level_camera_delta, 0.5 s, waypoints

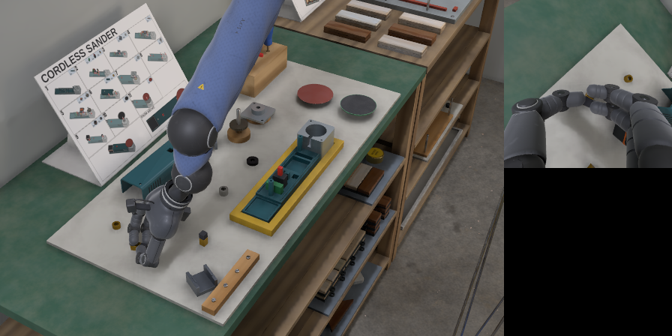R -244 1110 1099, -48 87 13, -16 -23 96, 4, tips 0 -16 159, 15 7 158, -15 14 161. Base. Camera 1158, 0 63 77, 100 0 0

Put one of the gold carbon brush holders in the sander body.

R518500486484539467496t500504498i500500500m500494497 B500500500
